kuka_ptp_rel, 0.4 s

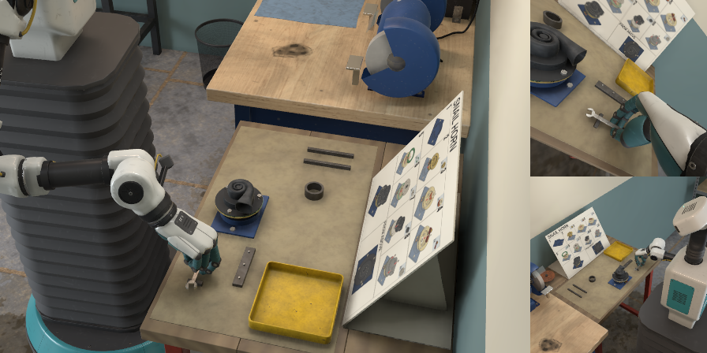R joints -13 40 111 25 -59 22, 403 -400 24, 0 0 -100, 99 -10 0, 3, tips 15 37 125, 24 54 126, 6 55 125, -10 40 61, -21 39 55. Torso joints 415. Base. Camera 683 -1252 1010, -13 75 -65, 98 17 0

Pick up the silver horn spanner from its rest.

PTP_REL {A1 -0.36, A2 2.56, A3 2.20, A4 1.12, A5 -1.22, A6 2.24}
GRIP(0.0)
SET_ring({ring_x 0.1, ring_y 0.4, ring_z -1.3})
SET_little({little_x -0.6, little_y 1.1, little_z -2.4})
